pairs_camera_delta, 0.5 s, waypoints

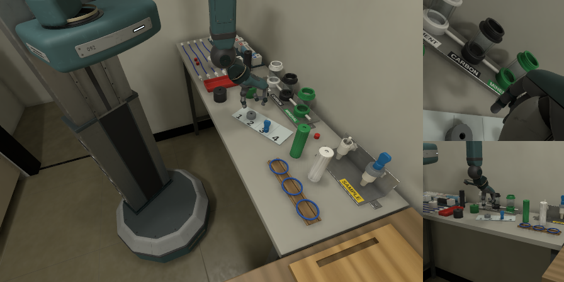R 158 -138 792, 7 68 73, 99 -15 4, 36, tips 15 12 124, 15 81 125, 7 44 74. Base. Camera 576, -7 -68 -73

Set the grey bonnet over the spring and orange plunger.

position x=-1 y=+29 z=+45 rotation rx=+0.3 ry=-0.3 rz=-0.4 grip=+1 thumb thumb_x=+0 thumb_y=+0 thumb_z=+0 index index_x=+0 index_y=+0 index_z=+0 middle middle_x=+0 middle_y=+0 middle_z=+0 | base forward=+0 left=+0 turn_left=+0.0
